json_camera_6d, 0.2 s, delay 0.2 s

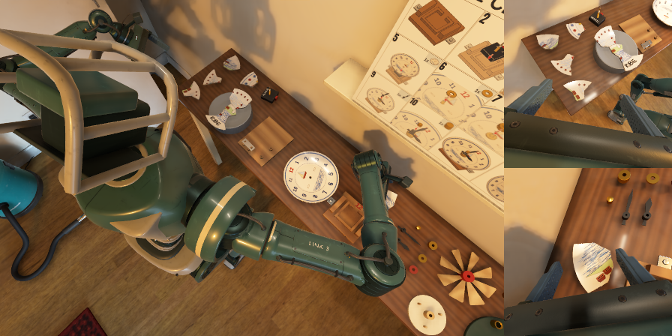R 442 84 851, 59 48 65, -34 88 -34, 86. L -320 -387 930, 68 29 67, -5 93 -36, 110. Base. Camera 906, -6 -37 -93
{"right": {"position": [0.442, 0.084, 0.851], "rotation": [0.733, 0.016, -0.680, -0.335, 0.879, -0.340], "gripper": 0.086}, "left": {"position": [-0.320, -0.387, 0.930], "rotation": [0.727, -0.207, -0.655, -0.055, 0.933, -0.356], "gripper": 0.110}, "base": [0.000, 0.000, 0.000]}

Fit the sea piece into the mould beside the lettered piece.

{"right": {"position": [0.443, 0.087, 0.856], "rotation": [0.725, 0.031, -0.688, -0.355, 0.873, -0.335], "gripper": 0.086}, "left": {"position": [-0.320, -0.387, 0.930], "rotation": [0.727, -0.207, -0.655, -0.055, 0.933, -0.356], "gripper": 0.110}, "base": [0.000, 0.000, 0.000]}
